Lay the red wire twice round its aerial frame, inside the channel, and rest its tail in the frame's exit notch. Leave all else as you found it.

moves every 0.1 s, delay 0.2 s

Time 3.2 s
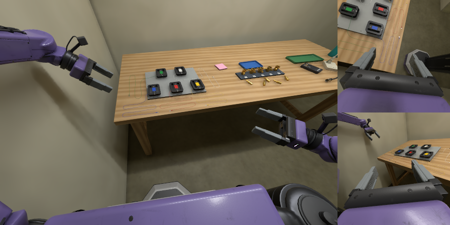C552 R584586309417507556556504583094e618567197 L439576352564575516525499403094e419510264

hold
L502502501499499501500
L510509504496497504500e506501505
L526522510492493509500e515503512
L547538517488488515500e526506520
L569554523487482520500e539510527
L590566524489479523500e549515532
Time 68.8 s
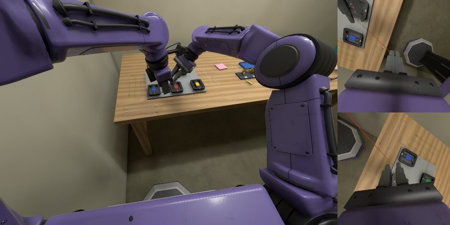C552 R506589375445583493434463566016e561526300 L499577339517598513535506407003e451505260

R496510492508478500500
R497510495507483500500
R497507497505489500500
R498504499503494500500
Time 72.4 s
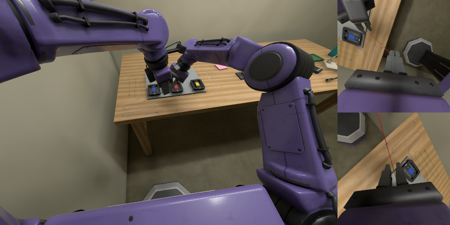C552 R500601370449584485418456536016e559531303 L499576336517598513535507407003e450504257

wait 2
R498502498499503500500 L497503499499500502500
R496506496497507499500 L493508500498501504500
R492511494494513499500 L487515501497501507500
R489516493492518498500 L481520502496502511500
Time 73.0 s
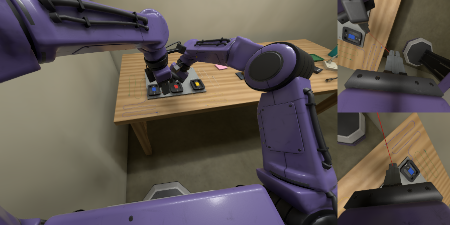C552 R499601370448584486418456537000e558531303 L499576336516598513535506407003e450504257

R487518493490521498500 L477523503496502513500
R487520493489523498500 L475523503495503513500
R488519494489524498500 L474520503496503512500
R489519495489525498500 L475518503496503511500
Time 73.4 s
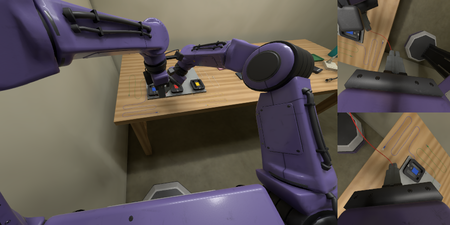C552 R496606368448584488425462554000e557530303 L494582337506599509533506406003e452506260

R491518497489525497500 L477516503497503510500
R493517498489525497500 L480515504497503509500
R495516498489525497500 L483514505
R497515499489525498500 L486513506
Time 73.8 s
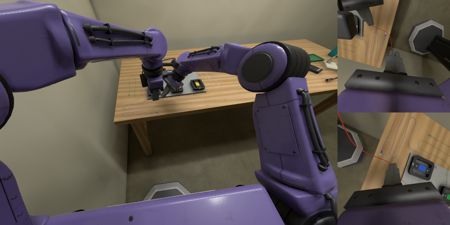C552 R493611367447584491441471576000e554529302 L486587338495600505529506405003e455508262

R498514499489524498500 L489512506499499501500
R499513499489524498500 L491511506500499499500
R501512499489524498500 L494510506500498498500
R503511499489525498500 L496509506
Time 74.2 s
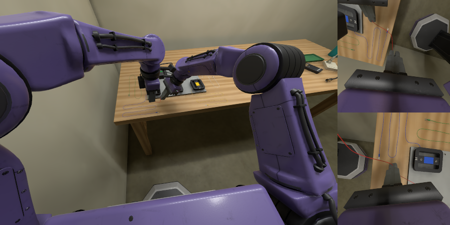C552 R492616367447585495463482591000e551529301 L482591340491600503528505404003e455509265

R505509500489525498500 L498509506
R507508500489525497500 L500508506500499499500
R511508498490520498500 L505508504501498498500
R517509496493514498500 L510508503
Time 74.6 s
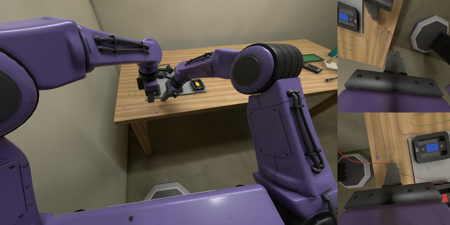C552 R493619367448586499487493599000e549529301 L481594342493600503530505405003e454510267

R518508495496508499500 L512507501501498498500
hold
L505502500500499499500
hold
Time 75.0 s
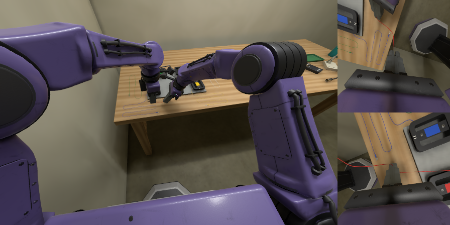C552 R497622366450586501503500600000e549528300 L483597343494600503531505405003e455512268

hold
L500499499
hold
hold
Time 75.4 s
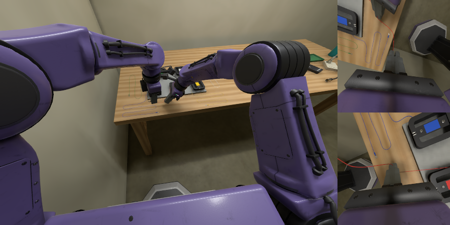C552 R498622366450587501504500600000e549527300 L484597343495600503532505405003e456512269

hold
L501499498
hold
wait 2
R500500498
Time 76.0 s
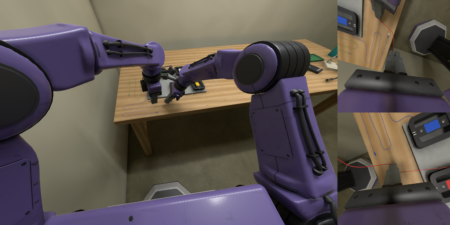C552 R498622366450587501504501600000e549527300 L484597343495600503532505405003e456512269

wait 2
R509500498 L508499500501498496500
R519500499 L518499500502495491500e493499501
R532499501 L530499502503492486500
R542499504 L538499505504490482500
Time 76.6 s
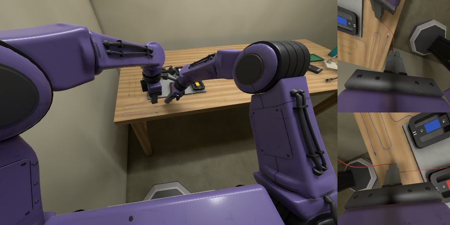C552 R499622366450587501503501600000e549527300 L485597343495600503532505405003e456512269

R546499508500501501500 L540499511506488480500
R546499513500503501500 L538500516508487480500
R542499518500507503500 L534501522510486480500
R538500523500512504500 L530502525511485481500
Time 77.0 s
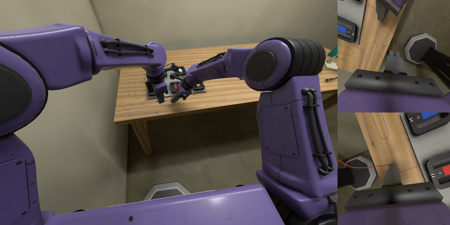C552 R509622367450586501503501600000e556526300 L494597344511599507541502409003e454512270

R534500526500515505500 L527502528511484481500
R530500529500517506500 L525502530511484482500
R526499531501517506500 L522501532510484482500
R523499533501518506500 L519501533510484483500
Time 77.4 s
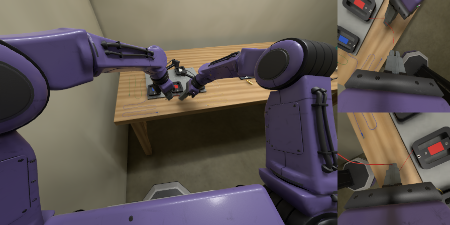C552 R521622373447584506513501599000e563528301 L504597351528594519555501416003e454513271

R519500534502517505500 L515501534509485485500
R516498534502517505500 L512500532509487488500
R513493526501513503500e499505503 L509494524508490491500
R511486517 L505488515507493494500
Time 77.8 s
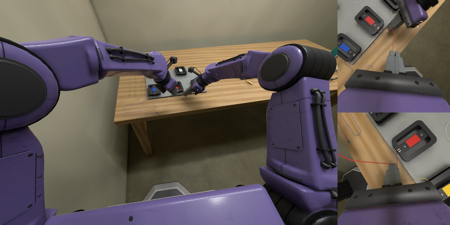C552 R527622383443580517529501596000e568532304 L510598360540585534568497426003e454516274

R509482514 L502484511507494496500
R506480515 L499483511506495497500
R503483520 L497488515505495497500
R495489523 L495492520504496498500
